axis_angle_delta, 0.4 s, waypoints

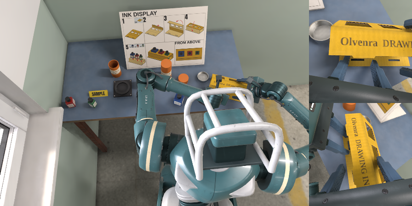R 434 -118 75, 37 56 -75, 92 -11 37, 73. L 423 -35 30, 60 -20 -78, -31 -95 0, 48. Base. Camera -170 132 1094, 41 11 -90, 18 -98 -4

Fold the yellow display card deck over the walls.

right position: -0.8 0.1 -0.8; rotation: 0.09 1.00 -0.01 5.5; gripper: 7.2
left position: -3.3 0.6 5.1; rotation: 0.99 -0.14 0.06 0.5
base: 0.0 0.0 0.0
